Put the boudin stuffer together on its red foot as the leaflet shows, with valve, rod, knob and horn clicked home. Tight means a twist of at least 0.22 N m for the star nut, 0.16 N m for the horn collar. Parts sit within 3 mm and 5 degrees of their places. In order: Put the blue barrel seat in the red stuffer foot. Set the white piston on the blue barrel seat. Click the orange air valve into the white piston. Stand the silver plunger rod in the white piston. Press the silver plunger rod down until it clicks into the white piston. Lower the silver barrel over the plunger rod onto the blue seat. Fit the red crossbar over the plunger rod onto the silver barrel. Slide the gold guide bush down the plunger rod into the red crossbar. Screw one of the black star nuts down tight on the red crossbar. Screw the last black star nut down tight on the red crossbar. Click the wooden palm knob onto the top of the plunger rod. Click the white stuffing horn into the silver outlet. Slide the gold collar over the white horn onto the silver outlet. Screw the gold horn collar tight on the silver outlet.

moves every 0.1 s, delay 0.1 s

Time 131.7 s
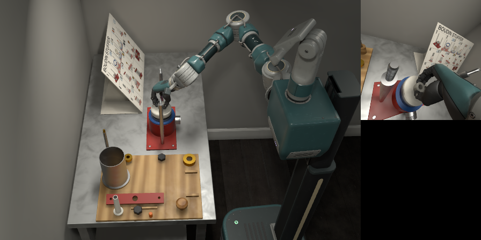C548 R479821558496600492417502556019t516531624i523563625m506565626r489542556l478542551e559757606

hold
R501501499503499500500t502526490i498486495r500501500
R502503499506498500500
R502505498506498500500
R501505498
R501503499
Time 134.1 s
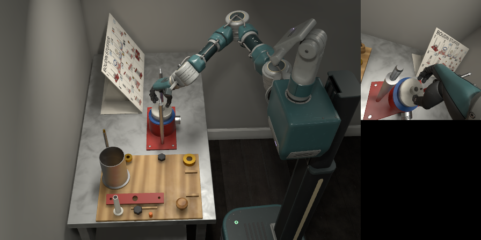C548 R479817558496600498416498555042t515518624i524575625m506575625r490540565l479539559e558757605

Rt500497501i499505501m500496498
Rt500488502i497515502m499481487
Rt500478500i495524500m499473471r500500501
Rt500475498i494523497m500476457
Rt500482497i494514496m501488469
Rm501496485
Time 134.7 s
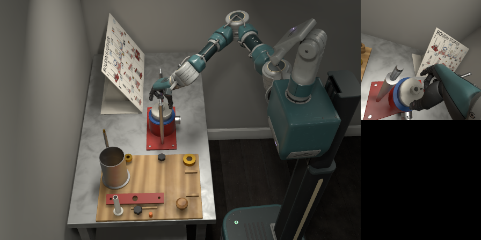C548 R479817558496600498416498555065t515494625i518602625m505544586r490540566l478539560e558757605

Rm501499494
Rm500500495
hold
hold
hold
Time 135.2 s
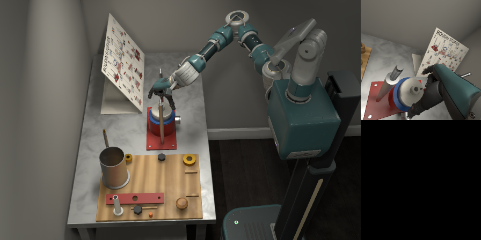C548 R479817558496600498416498555071t515488623i515605623m506543574r490540566l478539560e558757605

R502488496t500503501i500490502
R502476492t500508501i500484502
R502464486t500511501i500483501
R503458479t500512500i500487500e487492496
R503457471501496500500t500511500i500488500e480490494
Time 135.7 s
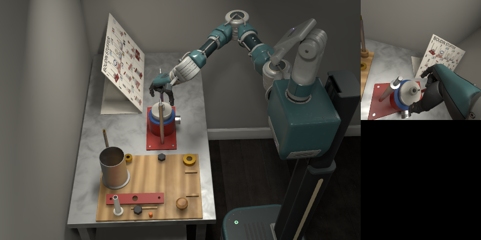C548 R480804553496600498416498555050t515500624i515586625m506543574r490540566l478539560e555755604

R502460464502492500500t500512500i500487500
R502468458503488499500t500512500i500488500
R501476453504485499500t500511500i500489500
R500488449504483499500t500510500i500495500
R499496448504483499500t500509500i500496500e465495478
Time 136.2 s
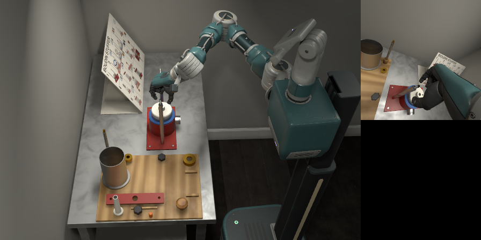C548 R480789531497600503406496534024t515517625i515569625m506543574r490540566l478539560e538751596

R498505449504482498500t500502500i500499500
R498510451504482498500t501512497i502484496m500500499r500501499l501500499
R498516453504482499500t500502500i500499500m500501500r500501500l501500500
R497519454503482499500t500503500i500499500
R497522454503482499500t501519495i502486495m500500499r500500498l500501498e476506474
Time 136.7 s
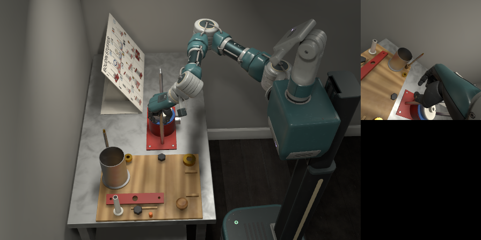C548 R478795506498600510400498502013t515525624i516564625m506544574r490541566l479539560e521752582

R497524453503483499500t500501501i499504501m500500501r500499500l500501500
R496526453503485500500t499496501m500500501l500500501
R495528454503487500500i498512503
R495528455502490500500
R495527455501494500500e482515463
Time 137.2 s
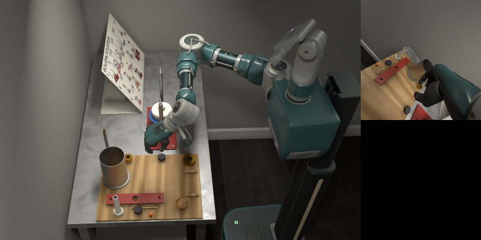C548 R475809482497599515403500476013t515527624i515567626m506544575r490540566l479539560e509758563

R495528455e483513459
R495529455
R495529455
R494528456
R494528458
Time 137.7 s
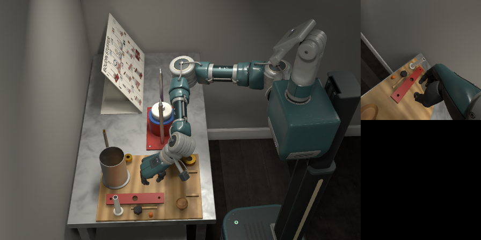C548 R471824459497599515403501475014t515527624i515567626m506544575r490540566l479539560e502767540

R495529462e498516462
R497530473e500514471
R498529484
R499524494
R500517499
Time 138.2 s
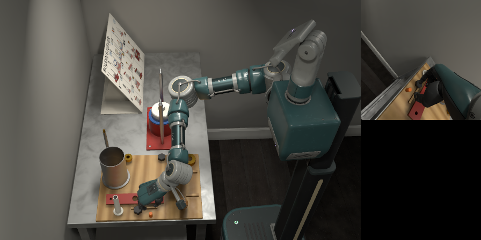C548 R469839446497599516403501475014t515527624i515567626m506544575r490540566l479539560e502775527

R501509500
hold
hold
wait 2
R501508499
R500515500
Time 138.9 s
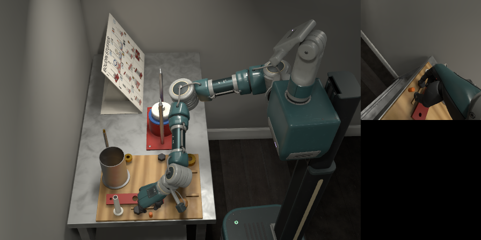C548 R469842447496599515403500475014t515527624i515567626m506544575r490540566l479539560e502777527

R500518500500500499500
R500514499
R501508499
hold
hold
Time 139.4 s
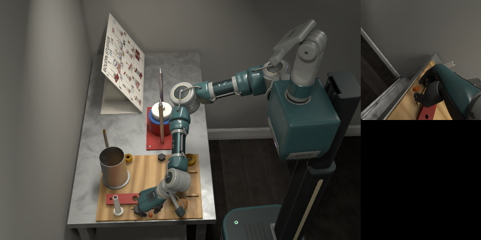C548 R469849447497599515403501475014t515527624i515567626m506544575r490540566l479539560e503781526

Rt500502500i500496500
Rt500504500i500494500
Rt500504500i500494500
Rt500504501i500494500
Rt500503500i501494500
Rt500504500i501494500
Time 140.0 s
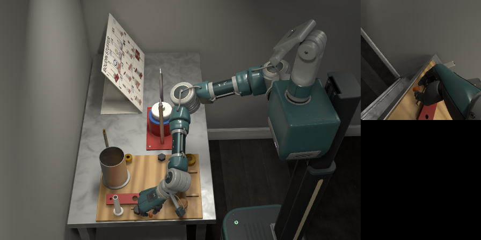C548 R469849447497599515403501475005t515531625i516559626m506544574r490540566l479539560e503781526

Rt500506500i501493500
Rt501504499i501496498l500500499
Rt501508497i501492496m500500498r500501498l500500498
Rm500500497r500500497l501500497
Ri501493498m500500497r500500497
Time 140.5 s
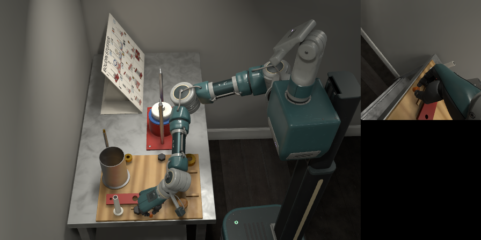C548 R469849447497599515403501475002t515533624i516555625m506544573r490540565l478539559e503781526

Ri501494498m500500497r500500497l501500497
Rm500500497
hold
Rm500500497r500501498l500501499
R501498500
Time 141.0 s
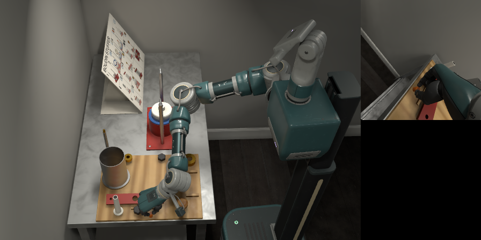C548 R469849447497599515403501475002t515533624i516556625m506544569r490540561l479540555e503781526

R501488500
R500476503m500500499r500501499l500501499e496486506
R497468515i500497499m500500498r500501499l500501498e495479518
R493465529t500503499i500496499m500500498r500501498e497478531
R493472532t500500502i500501502m500499508r500499507l500498506e500483533
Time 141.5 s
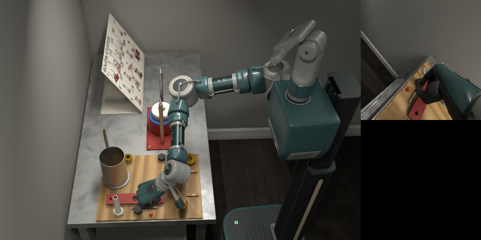C548 R467837453497599515403501474000t515538623i517550624m506544566r490542559l478541553e502773534

R497486518i500501502e501492519
R500497504500500500500t500502501i500500501e500498504
Rt500505500i500498500
Rt500503499i500496499
Rt500507498i501492498m500500498r500500499l501500499
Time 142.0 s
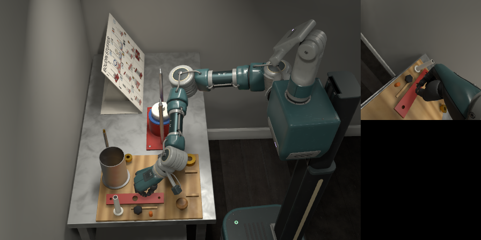C548 R466833458497599515403501475000t515540625i516552626m506543574r490540566l478539559e502771538

Rt500505498i501494498m500500497r500500498l501500498
R503496494t500502499i500498499
R505493487500499500500t500495500i499508501m500500501l500501500
R506497479500496500500t500489500i498517501m500500502r500500501l500500502
R507507476501492500500t501489500i498520501m500500502r500500502
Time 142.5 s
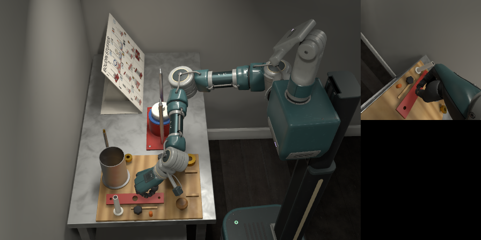C548 R467832453497599515404501472000t515534625i516556627m506543573r490540564l479539558e501771535

R507516480501493500500t500492500i499512499
R505522489
R503521495t500499500
R502517498e501505496
R501509499e500501497
